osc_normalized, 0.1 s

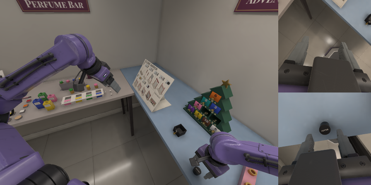R 370 -172 920, 0 0 -100, -70 -71 0, 56. L 439 299 1199, 45 -12 -88, -25 -97 0, 72. Base. Camera 130 33 1469, 72 30 -62, 38 -93 0

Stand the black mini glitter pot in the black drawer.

[-0.003, -0.001, -0.035, 0.000, 0.000, 0.000, -0.18, 0.000, 0.000, 0.000, 0.000, 0.000, 0.000, -0.53, 0.000, 0.000, 0.000]
